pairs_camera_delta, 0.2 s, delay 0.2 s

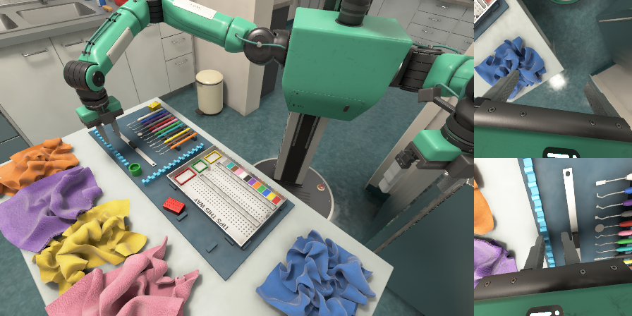R -410 -72 768, -5 69 73, 69 -50 52, 28. L 344 52 451, -4 68 73, 100 1 5, 110. Base. Camera 598, 5 -68 -73

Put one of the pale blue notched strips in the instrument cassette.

R: position x=-3 y=+3 z=+2 | L: position x=+0 y=+0 z=+0
